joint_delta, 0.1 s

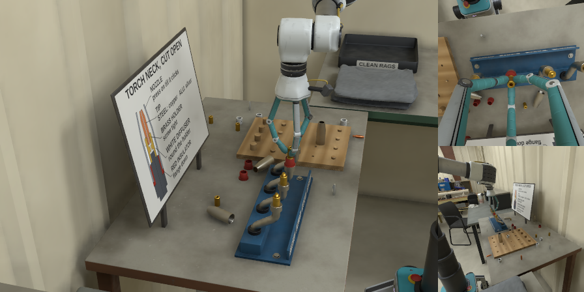R joints 75 0 -93 90 75 -87 42, 485 189 169, 0 0 -100, 66 75 0, 10, tips 0 -11 199, 10 6 200, -9 7 199. Torso joints 502. Base. Camera 394 1449 869, 18 -86 -48, -98 -20 -2

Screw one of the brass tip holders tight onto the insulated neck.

R467500535500467467906490t500510496i486492494m512489494 B500500500
